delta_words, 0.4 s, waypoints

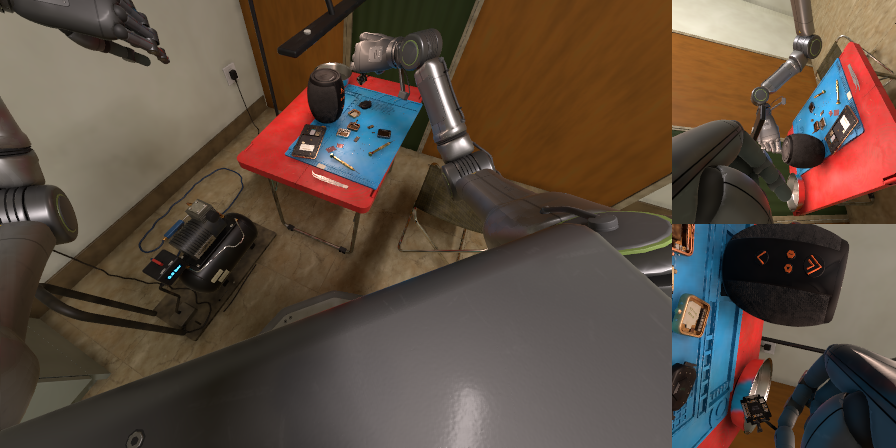R 100 361 825, 5 48 87, -100 -2 7, 0, tips 21 47 128, 23 61 129, 8 53 77, -12 50 68, -26 49 62. L -370 211 517, 10 75 65, -99 11 3, 11, tips 18 -35 148, 18 -77 150, 7 -52 88, -12 -48 78, -26 -46 71. Camera 474, 0 85 52, 100 0 0

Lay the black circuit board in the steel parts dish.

R left 98 down 15 away 106 tipaway 5 cw 3t501503498i501497498m500500500r500500500l500500500 L right 0 tipaway 0t500500500i500500500m500499499r500499499l501500500
